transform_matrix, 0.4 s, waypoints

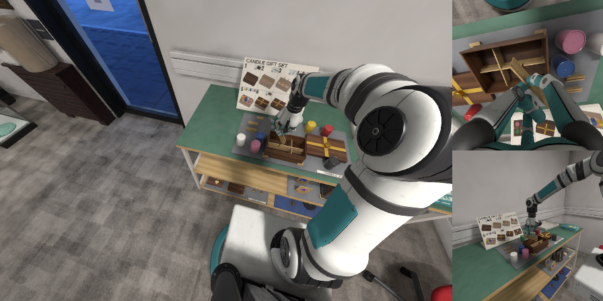R 541 75 142, 0 0 -100, 90 43 0, 51, tips 0 29 100, 8 -2 146, 21 29 147, -21 29 147, -6 -2 146. Base. Camera 10 206 697, 54 15 -83, 27 -96 0
matrix: -0.434 0.901 0.002 0.541 0.901 0.434 0.000 0.075 -0.001 0.002 -1.000 0.142; gripper: 0.051; thumb: 0.000 0.029 0.100; index: 0.008 -0.002 0.146; middle: 0.021 0.029 0.147; ring: -0.021 0.029 0.147; little: -0.006 -0.002 0.146
base: 0.000 0.000 0.000

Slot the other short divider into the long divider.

matrix: -0.321 0.947 0.001 0.529 0.947 0.321 -0.001 0.058 -0.001 0.000 -1.000 0.129; thumb: 0.000 0.028 0.101; index: -0.003 -0.001 0.139; middle: 0.022 0.029 0.147; little: 0.004 -0.002 0.139
